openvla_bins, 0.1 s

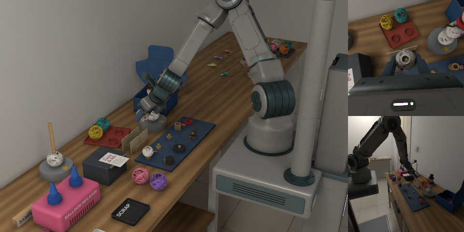R -121 -3 1753, -46 54 70, 62 -37 69, 47. Base. Camera 952, -1 -89 -46

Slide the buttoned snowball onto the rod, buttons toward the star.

112 125 117 127 118 123 103 128 128 128
